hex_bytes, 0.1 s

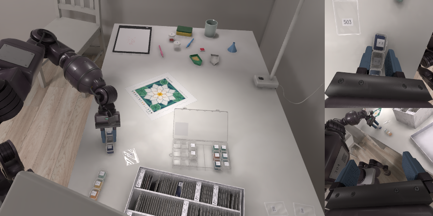R -420 628 105, 44 32 84, 75 39 -54, 94. L -167 893 717, 8 83 -55, -99 -1 -15, 30. Camera 929, 3 70 71, 100 -5 0

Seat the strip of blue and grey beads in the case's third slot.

800800800800800800000800800800800800800FFF
